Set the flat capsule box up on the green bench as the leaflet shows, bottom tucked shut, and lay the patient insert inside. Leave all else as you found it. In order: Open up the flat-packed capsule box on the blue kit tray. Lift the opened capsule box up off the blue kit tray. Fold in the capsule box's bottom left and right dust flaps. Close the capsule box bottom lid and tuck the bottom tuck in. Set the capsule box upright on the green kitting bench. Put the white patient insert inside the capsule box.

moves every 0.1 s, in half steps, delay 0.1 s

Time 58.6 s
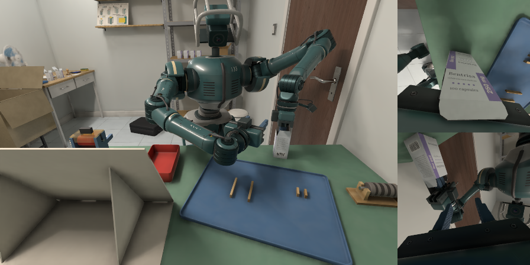C526 R548567410558494581419500558052e462558416 L572594414493599487472486405002e622512473

hold
hold
hold
L502500501500500500510
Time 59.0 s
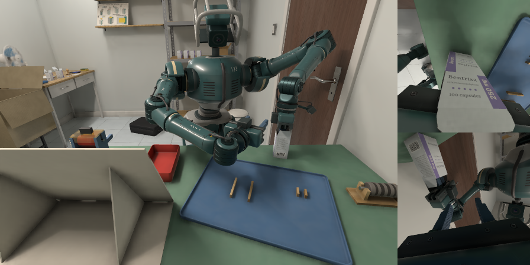C526 R548567410558494581419500558052e462558416 L572595414493599487472486405002e622512472

L500500503500500500508
L500500503
L500498503
L502490501
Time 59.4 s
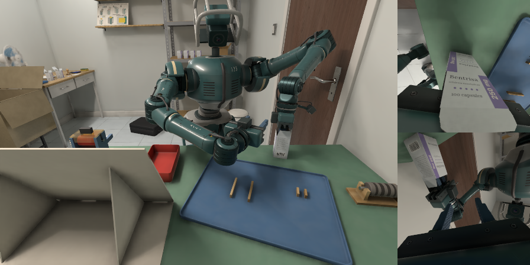C526 R548567410558494581419500558052e462558416 L572595414494599487472486405010e622512473

L502480501
L500466503504500498500
L500456503507500498500
L499446504510500498500
